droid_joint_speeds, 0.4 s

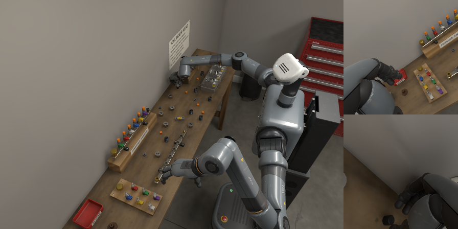R joints 68 60 -74 58 -128 58 -143, 705 -419 41, -12 -36 -93, 95 -31 0, 28, tips 17 25 123, 26 69 124, 6 69 124, -13 40 67. L joints -23 75 72 122 95 -103 15, 351 494 382, 0 0 -100, -100 0 0, 96, tips 17 13 122, 29 -106 123, 6 -107 125, -18 -107 121. Torso joints 665. Base. Camera 211 963 1194, 26 -66 -71, -93 -36 0

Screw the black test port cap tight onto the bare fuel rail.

[-0.01, 0.00, 0.00, -0.02, 0.00, -0.02, 0.00, 0.72, 0.000, 0.000, 0.000, 0.000, 0.000, 0.000, 0.000, 0.000, 0.000, 0.000, 0.000, 0.000, 0.00, 0.00, 0.00, 0.00, 0.00, 0.00, 0.00, 0.00, 0.000, 0.000, 0.000, 0.000, 0.000, 0.000, 0.000, 0.000, 0.000, 0.000, 0.000, 0.000, 0.000, 0.000, 0.000, 0.000]
